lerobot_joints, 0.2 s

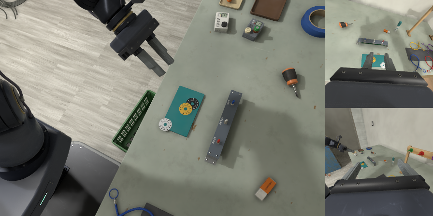R joints -9 -3 -5 135 92 46 43, 382 -38 337, 48 86 -15, 88 -48 3, 110. L joints -31 -13 -90 117 47 42 80, 341 478 201, 79 -15 -60, -5 -98 19, 32. Torso joints 494. Camera 516 232 677, -25 29 -93, 88 46 -9
{"right_j1.pos": -8.9, "right_j2.pos": -2.8, "right_j3.pos": -4.9, "right_j4.pos": 134.9, "right_j5.pos": 92.5, "right_j6.pos": 46.3, "right_j7.pos": 42.9, "right_grip.pos": 100, "left_j1.pos": -31.1, "left_j2.pos": -13.4, "left_j3.pos": -89.9, "left_j4.pos": 117.1, "left_j5.pos": 46.7, "left_j6.pos": 41.6, "left_j7.pos": 80.0, "left_grip.pos": 29, "t1.pos": 494.5}

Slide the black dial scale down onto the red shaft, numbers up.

{"right_j1.pos": -8.9, "right_j2.pos": -2.7, "right_j3.pos": -4.9, "right_j4.pos": 135.0, "right_j5.pos": 92.5, "right_j6.pos": 46.4, "right_j7.pos": 42.7, "right_grip.pos": 100, "left_j1.pos": -50.2, "left_j2.pos": -12.4, "left_j3.pos": -102.6, "left_j4.pos": 116.2, "left_j5.pos": 38.3, "left_j6.pos": 31.5, "left_j7.pos": 90.1, "left_grip.pos": 29, "t1.pos": 495.1}
